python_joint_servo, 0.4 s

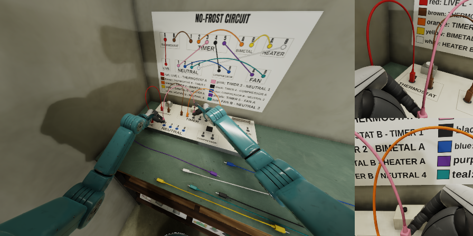R joints 55 8 -43 65 11 -48 87, 708 -45 74, 37 59 -71, 87 -50 3, 1, tips 16 36 124, 16 59 126, 7 45 64. L joints 32 13 -18 96 13 -60 67, 626 138 75, 36 -61 -71, -87 -50 -1, 0, tips 16 -36 125, 16 -59 126, 7 -44 64. Torso joints 321. Base. Camera 147 8 524, 74 7 -66, 10 -100 0
right.servo_j([0.963, 0.133, -0.750, 1.131, 0.184, -0.831, 1.519])
right.gripper.move(0.001)
right.move_thumb(0.016, 0.036, 0.124)
right.move_index(0.016, 0.059, 0.126)
right.move_middle(0.007, 0.045, 0.064)
left.servo_j([0.553, 0.220, -0.311, 1.678, 0.226, -1.050, 1.165])
left.gripper.move(0.000)
left.move_thumb(0.016, -0.036, 0.125)
left.move_index(0.016, -0.059, 0.126)
left.move_middle(0.007, -0.044, 0.064)
torso.move(0.321)
base.move(0.000, 0.000, 0.000)

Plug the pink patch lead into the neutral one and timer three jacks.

right.servo_j([0.956, 0.124, -0.751, 1.097, 0.174, -0.798, 1.519])
right.gripper.move(0.000)
right.move_thumb(0.016, 0.043, 0.122)
right.move_index(0.016, 0.052, 0.124)
left.servo_j([0.540, 0.217, -0.312, 1.659, 0.222, -1.020, 1.161])
left.move_thumb(0.017, -0.045, 0.122)
left.move_index(0.017, -0.050, 0.124)
